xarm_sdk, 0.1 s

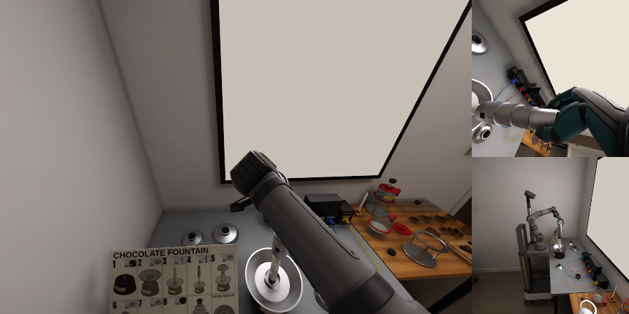R 324 -1 466, -15 -50 -86, 96 -28 0, 28, tips 13 19 104, 18 61 105, 3 60 105. Base. Camera 30 154 784, 88 -5 -47, -6 -100 0
arm.set_servo_cartesian([323.6, -0.9, 466.4, -179.8, 31.1, 73.8])
arm.set_gripper_position(300)
arm.move_thumb(13.2, 19.1, 104.2)
arm.move_index(18.2, 60.5, 105.2)
arm.move_middle(3.1, 59.8, 104.8)
base.move(0.0, 0.0, 0.0)

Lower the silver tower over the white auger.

arm.set_servo_cartesian([323.8, -0.5, 433.2, -179.9, 31.0, 73.8])
arm.set_gripper_position(145)
arm.move_thumb(14.0, 34.1, 100.6)
arm.move_index(17.6, 49.4, 102.3)
arm.move_middle(3.3, 54.3, 103.1)
base.move(0.1, 0.1, 0.0)
